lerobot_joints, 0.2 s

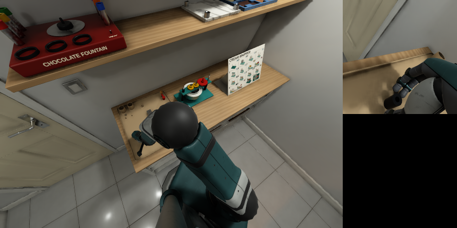R joints -81 41 122 -19 0, 120 503 27, 0 0 -100, 15 99 0, 33, tips 15 23 125, 24 71 125, 6 71 125. Torso joints 704. Base. Head 27 59. Camera 0 204 780, 46 24 -86, 46 -89 0
{"j1.pos": -81.4, "j2.pos": 40.5, "j3.pos": 121.8, "j4.pos": -19.5, "j5.pos": -0.1, "grip.pos": 34, "thumb_x.pos": 15.1, "thumb_y.pos": 22.9, "thumb_z.pos": 124.5, "index_x.pos": 23.7, "index_y.pos": 70.7, "index_z.pos": 124.9, "middle_x.pos": 6.4, "middle_y.pos": 70.6, "middle_z.pos": 125.3, "t1.pos": 704.4, "forward.pos": 0.0, "left.pos": 0.0, "turn_left.pos": 0.0, "pan.pos": 27.4, "tilt.pos": 59.1}

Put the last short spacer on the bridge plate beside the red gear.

{"j1.pos": -81.4, "j2.pos": 40.5, "j3.pos": 121.9, "j4.pos": -19.5, "j5.pos": -0.1, "grip.pos": 28, "thumb_x.pos": 15.1, "thumb_y.pos": 28.9, "thumb_z.pos": 124.5, "index_x.pos": 23.7, "index_y.pos": 67.7, "index_z.pos": 125.9, "middle_x.pos": 6.3, "middle_y.pos": 65.6, "middle_z.pos": 125.3, "t1.pos": 704.4, "forward.pos": 0.0, "left.pos": 0.0, "turn_left.pos": 0.0, "pan.pos": 27.3, "tilt.pos": 59.1}
